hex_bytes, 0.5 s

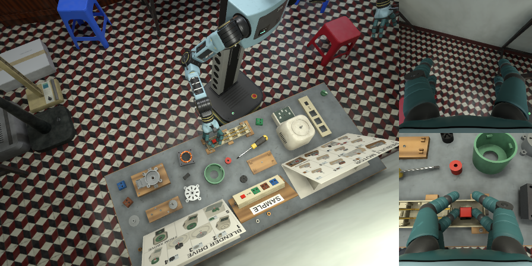R 71 1197 387, 27 74 -61, -91 0 -40, 21, tips 19 -18 131, 19 19 131, -19 19 131, -19 -19 131. L 1037 1086 1017, 42 74 -52, -77 0 -64, 112, tips 19 66 131, 19 -66 131, -19 -66 131, -19 66 131. Base. Camera 2043, -1 94 34, 100 1 0

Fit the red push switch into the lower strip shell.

7FC804810800800800B078007A87FF80085D7FE80086F802800787800800800800800800800000800800800800800800800800800800800800800800800
